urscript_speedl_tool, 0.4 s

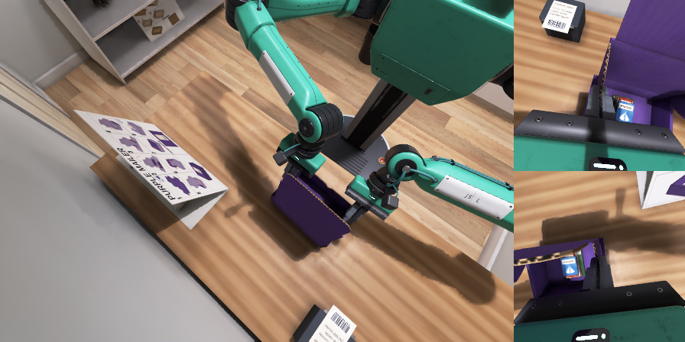R 83 613 217, -22 95 -22, -73 -1 68, 3. L 239 636 92, -43 73 -53, -78 -1 62, 2. Base. Camera 1628, -1 94 35, 100 1 0

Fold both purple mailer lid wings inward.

speedl(in_tool([-0.076, -0.002, 0.013, -0.01, 0.61, 0.00]), a=5) # right
rq_move(242) # right
speedl(in_tool([-0.070, -0.006, -0.001, -0.06, 0.61, -0.04]), a=5) # left
rq_move(255) # left
set_base([0.000, 0.000, 0.000])
